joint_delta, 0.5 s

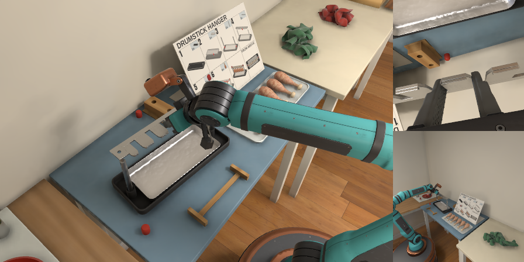R joints -24 -22 114 -21 48 31, 554 151 216, 70 2 -71, -2 100 0, 35. Camera 55 539 838, 49 -47 -73, -69 -72 0

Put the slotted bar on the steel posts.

R497497514485488519466
